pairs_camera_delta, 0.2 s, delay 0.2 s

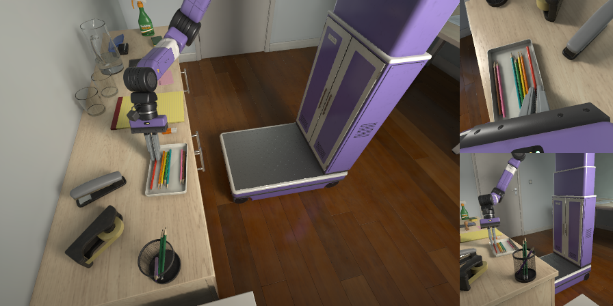R -264 11 796, 2 90 44, -100 5 -5, 7. Camera 649, -1 -63 -78

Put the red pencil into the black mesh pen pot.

position x=+1 y=-39 z=-71 rotation rx=-1.9 ry=-19.9 rz=-5.1 grip=-7
